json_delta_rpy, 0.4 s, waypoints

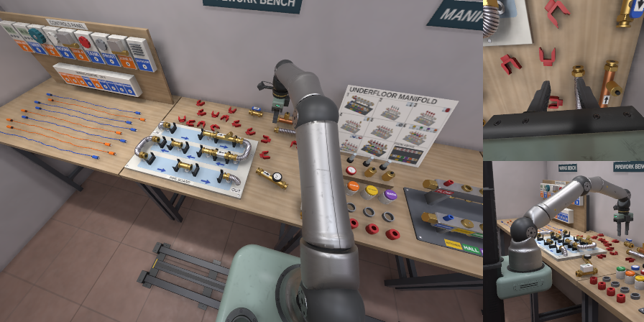R 707 200 131, 0 0 -100, 100 3 0, 43. Base. Camera 3 170 708, 57 16 -81, 27 -96 0

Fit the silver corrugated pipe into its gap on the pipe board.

{"arm": {"position": {"x": 42.4, "y": -74.8, "z": -32.6}, "rotation": {"roll": 0.2, "pitch": 0.1, "yaw": 0.9}}}
